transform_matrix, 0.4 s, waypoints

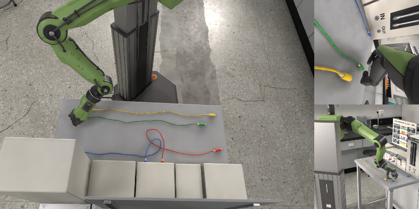R 39 -564 23, -59 -30 -75, 44 -90 1, 14, tips 17 26 106, 17 67 108, 6 43 74, -10 40 66. Base. Camera 546 -714 1008, -24 40 -88, 76 65 9
matrix: 0.675 0.440 -0.592 0.039 0.320 -0.898 -0.302 -0.564 -0.664 0.015 -0.747 0.023; gripper: 0.014; thumb: 0.017 0.026 0.106; index: 0.017 0.067 0.108; middle: 0.006 0.043 0.074; ring: -0.010 0.040 0.066
base: 0.000 0.000 0.000

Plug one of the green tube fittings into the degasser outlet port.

matrix: 0.698 0.381 -0.606 0.040 0.290 -0.924 -0.248 -0.561 -0.655 -0.002 -0.756 -0.001; gripper: 0.015
